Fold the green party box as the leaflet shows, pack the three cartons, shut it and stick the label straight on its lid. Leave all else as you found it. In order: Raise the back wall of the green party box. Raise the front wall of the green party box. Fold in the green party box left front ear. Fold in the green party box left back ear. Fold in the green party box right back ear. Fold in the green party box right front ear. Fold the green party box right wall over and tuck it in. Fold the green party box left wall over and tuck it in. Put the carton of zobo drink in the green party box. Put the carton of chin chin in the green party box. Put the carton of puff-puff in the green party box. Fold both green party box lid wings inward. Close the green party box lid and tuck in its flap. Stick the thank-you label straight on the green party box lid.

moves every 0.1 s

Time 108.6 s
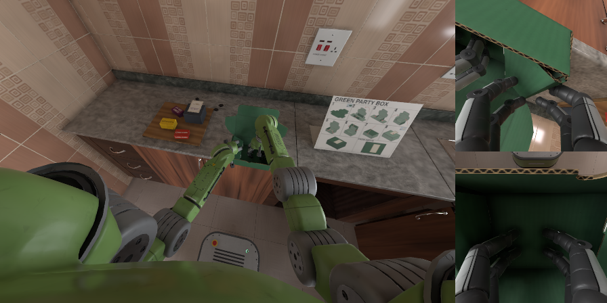C556 R542685368500600501402500519035t518474647i518525647m482527647r482474647e547605293 L506671375517570570404527496036t518524646i518471646m482484645r482516645e459619264 E512556

Rt501501500m500499500 L503508504501512513500t501497499i500505499m500499500r500501500
L505509512500509509500t501499499i500502499m500497500r500503500
L505509518500505506500t501500500i500498500m500496501r500504501
L505510518500504505500t500501500i500497501m500495501r500505501
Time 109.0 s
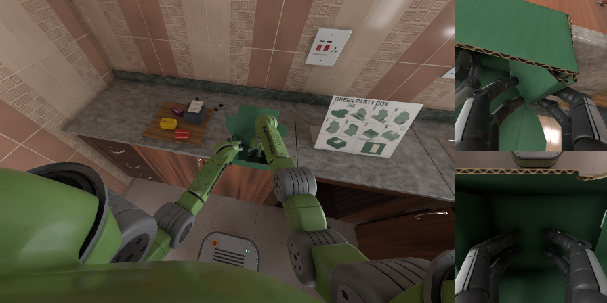C556 R542685368500600501402500519034t519475646i518525646m482527647r482474647e547605293 L507674380516571569401515507037t519524646i518471645m482481645r482519645e461620269 E512556

L504510513500505505500i500498501r500504501
Rt500500501m500498500r500501500 L504511508499507507500m500497501r500503501
Rt500499501r500500501 L502513503499508508500m500498501
Rr500499500 L502513500500509509500t500499500i500503500m500501500r500499500
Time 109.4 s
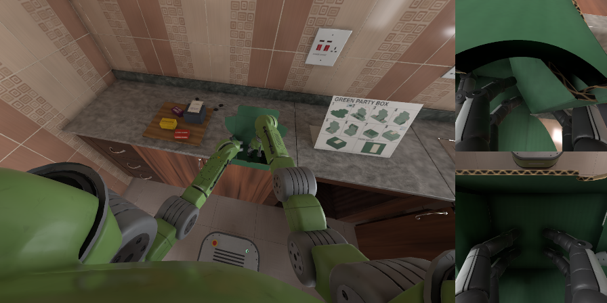C556 R542685368500600501402500519034t519475647i518526647m482527647r482475647e547605293 L509679382516573566402505517040t518525646i518469646m482478646r482522646e464620274 E512556

Rr500499500 L501511498500507507500t500498499i501504499m500503499r500497499
Rt499499500m500497499 L501505499
Lt500499500i500502500m500501500r500498499
Rt499499500 Lm500499500
Rm500500501
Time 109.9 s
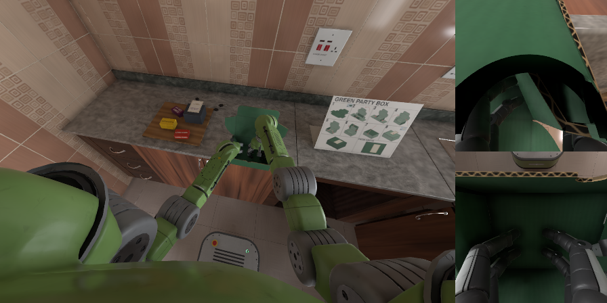C556 R542685368500600501402500519034t518475646i518525646m482524646r482474646e547605293 L509681382515574566402501522037t519524646i518470646m482480645r482523646e464621274 E512556

Rr500500501 Lt500494498i500510498m500508498r500490497
Rt500498500m500501500 L499501500t500484494i500524492m500521492r500476491
L498501500t500483493i500527491m500523490r500473489
Rm500502500 L499500500t500481493i500524491m500521491r500472488
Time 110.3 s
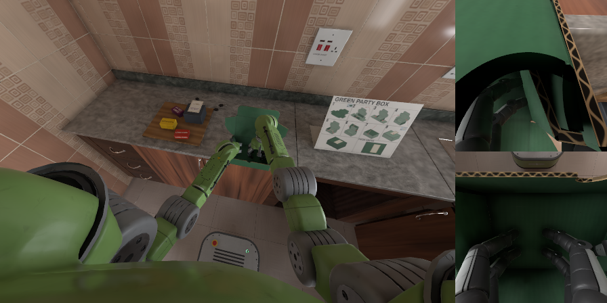C556 R542685368500600501402500519035t518474646i518525646m482525646r482474646e547605293 L508681382515574566402501522021t518518644i518481644m482489643r482518645e464621274 E512556

Rt500499501i500507503 L499499500i500519493r500472487
Rm500501500r500501500 L499499500t500483494i500519493m500520491r500472487
L499498499t500484493i500517493m500520490r500472486
L500498499t500485493m500521489r500473486
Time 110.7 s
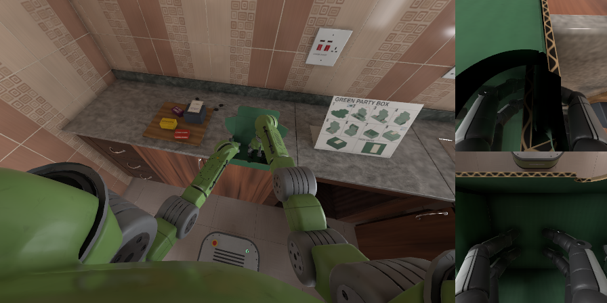C556 R542685368500600500402500518035t518473647i518525647m482526646r482474647e547605293 L507681382515574565402500522004t519512643i518492641m482492642r482512644e464621273 E512556

L501497500500500500500t500483492i500516492m500523488r500472485
Rt500501500 L500497500t500482492i500518491m500524487r500471484
Ri500508502 L500497500i500519490m500526486r500470483
Lt500482491i500521489m500527485r500469483
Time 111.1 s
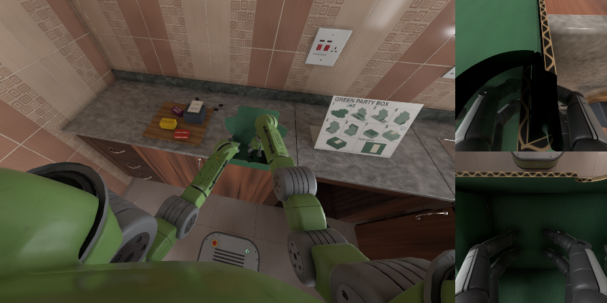C556 R542685368500600500402500518035t518474647i518526647m482526646r482475646e547605293 L506681383515574565402500522003t519511644i518491641m482492643r482511644e463621274 E512556

Lt500481490i500523487m500529483r500469481
Li500524486m500530482r500468480
Lt500480489i500525485m500531481r500467479
L500498500504500499500t500484492i500519490m500524487r500473485
Rr500500501 L500500499511500497500t500488494i500514493m500519490r500477488
L500502498514500497500t500491496i500510495m500515493r500481491
